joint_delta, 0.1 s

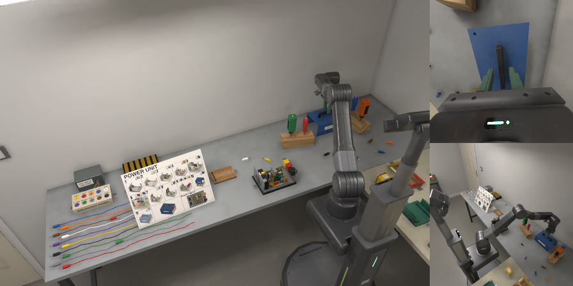R joints 21 60 42 0 77 70, 682 -308 140, 0 0 -100, 100 -2 0, 34. Torso joints 503. Base. Camera -732 833 1470, 71 -20 -67, -33 -94 -8

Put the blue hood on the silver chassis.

R501509508500482499500 B500500500
